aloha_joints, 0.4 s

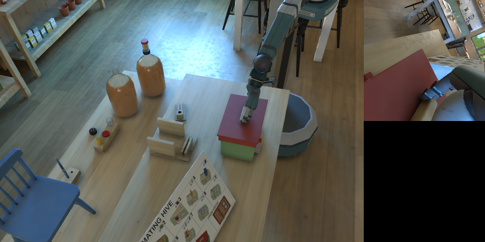R joints 85 75 44 19 -28, 122 -789 985, -27 -15 -95, 45 -89 1, 79, tips 15 0 125, 21 90 128, 4 99 126. Torso joints 796. Base. Camera 596 -1702 2065, -47 49 -74, 78 62 -8
[1.489, 1.317, 0.771, 0.332, -0.494, 0.82, 0.015, 0.000, 0.125, 0.021, 0.090, 0.128, 0.004, 0.099, 0.126, 0.796, 0.000, 0.000, 0.000]

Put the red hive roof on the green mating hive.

[1.491, 1.321, 0.772, 0.325, -0.496, 0.66, 0.014, 0.018, 0.126, 0.021, 0.092, 0.128, 0.005, 0.084, 0.126, 0.796, 0.000, 0.000, 0.000]
